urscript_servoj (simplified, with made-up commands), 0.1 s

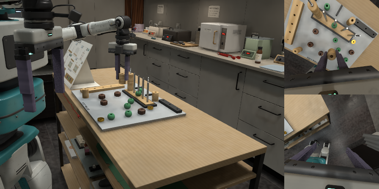R joints 129 52 -96 123 -56 97 -108, 318 -195 274, 0 0 -100, 0 -100 0, 128. L joints 76 89 -63 114 -84 102 -77, 346 442 159, 0 -1 -100, 98 -21 0, 34. Torso joints 387. Base. Camera 655 -749 493, -16 93 -32, 98 18 3
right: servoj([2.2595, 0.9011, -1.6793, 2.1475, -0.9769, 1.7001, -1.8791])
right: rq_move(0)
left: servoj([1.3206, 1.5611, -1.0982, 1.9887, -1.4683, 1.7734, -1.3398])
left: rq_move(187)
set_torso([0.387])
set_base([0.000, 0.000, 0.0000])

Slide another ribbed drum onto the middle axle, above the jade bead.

right: servoj([2.2592, 0.9003, -1.6797, 2.1465, -0.9769, 1.7003, -1.8794])
left: servoj([1.3453, 1.5121, -1.0585, 1.8123, -1.5093, 1.8542, -1.4718])
left: rq_move(254)
set_base([0.000, 0.000, 0.0004])
